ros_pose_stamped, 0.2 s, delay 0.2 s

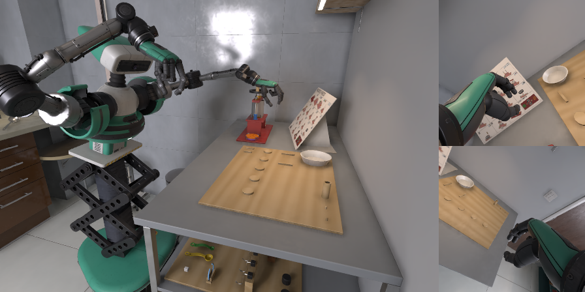R 469 -237 351, 6 0 -100, 100 1 6, 27, tips 14 26 124, 24 68 125, 7 68 125, -10 40 66, -22 39 60. L 713 344 228, 37 0 -93, -93 1 -37, 24, tips 15 -27 124, 24 -67 126, 6 -66 125, -10 -40 66, -21 -39 59. Base. Camera 824 -885 447, -29 89 -35, 95 31 0
right_pose: {position: {x: 0.4686, y: -0.2374, z: 0.3512}, orientation: {x: 0.705, y: 0.709, z: 0.019, w: 0.021}}
right_gripper: {position: 0.0268}
right_thumb: {thumb_x: 0.0145, thumb_y: 0.0263, thumb_z: 0.1243}
right_index: {index_x: 0.0235, index_y: 0.0680, index_z: 0.1251}
right_middle: {middle_x: 0.0068, middle_y: 0.0683, middle_z: 0.1250}
right_ring: {ring_x: -0.0097, ring_y: 0.0399, ring_z: 0.0660}
right_little: {little_x: -0.0216, little_y: 0.0387, little_z: 0.0599}
left_pose: {position: {x: 0.7127, y: 0.3441, z: 0.2280}, orientation: {x: -0.692, y: 0.697, z: -0.132, w: 0.133}}
left_gripper: {position: 0.0239}
left_thumb: {thumb_x: 0.0154, thumb_y: -0.0274, thumb_z: 0.1245}
left_index: {index_x: 0.0239, index_y: -0.0667, index_z: 0.1257}
left_middle: {middle_x: 0.0063, middle_y: -0.0659, middle_z: 0.1253}
left_ring: {ring_x: -0.0100, ring_y: -0.0401, ring_z: 0.0657}
left_little: {little_x: -0.0213, little_y: -0.0393, little_z: 0.0592}
base: {forward: 0.0000, left: 0.0000, turn_left: 0.000}

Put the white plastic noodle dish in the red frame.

right_pose: {position: {x: 0.4685, y: -0.2377, z: 0.3511}, orientation: {x: 0.705, y: 0.709, z: 0.019, w: 0.020}}
right_gripper: {position: 0.0265}
right_thumb: {thumb_x: 0.0146, thumb_y: 0.0270, thumb_z: 0.1243}
right_middle: {middle_x: 0.0068, middle_y: 0.0684, middle_z: 0.1250}
right_ring: {ring_x: -0.0098, ring_y: 0.0398, ring_z: 0.0660}
right_little: {little_x: -0.0214, little_y: 0.0387, little_z: 0.0600}
left_pose: {position: {x: 0.7618, y: 0.2794, z: 0.1689}, orientation: {x: -0.679, y: 0.682, z: -0.191, w: 0.192}}
left_thumb: {thumb_x: 0.0155, thumb_y: -0.0274, thumb_z: 0.1245}
left_ring: {ring_x: -0.0100, ring_y: -0.0401, ring_z: 0.0658}
left_little: {little_x: -0.0211, little_y: -0.0394, little_z: 0.0592}
base: {forward: -0.0001, left: -0.0001, turn_left: 0.000}
